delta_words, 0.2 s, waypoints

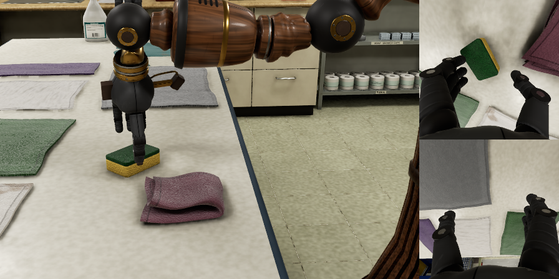R -201 200 1320, 0 100 0, 8 0 -100, 126, tips 0 -75 145, 23 74 147, 0 74 147, -23 74 147. L -145 359 906, -6 96 28, 27 28 -92, 83, tips 0 51 145, 23 -50 146, 0 -50 147, -23 -50 147. Camera 433, 0 37 93, 100 1 0

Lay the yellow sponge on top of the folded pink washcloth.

R right 0 L left 2 up 2 away 9 tipnear 3 ccw 8 tipright 2 open 1t500500500i500500500m500499500r500500500
